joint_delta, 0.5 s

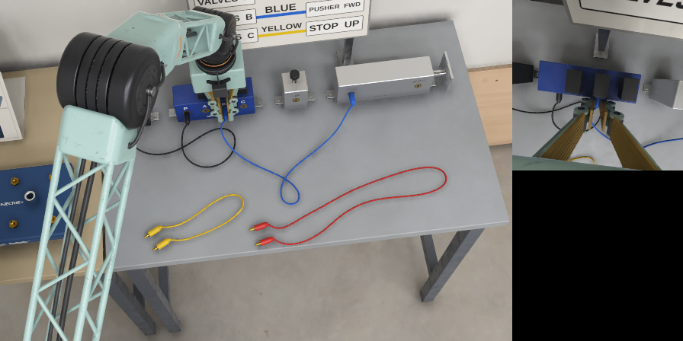R joints 24 49 90 0 40 -24, 823 -347 913, 1 0 -100, 0 -100 0, 12. Torso joints 161. Camera -59 -397 2426, 43 -1 -90, -11 -99 -4

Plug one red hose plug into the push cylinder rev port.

R499500498498504503518
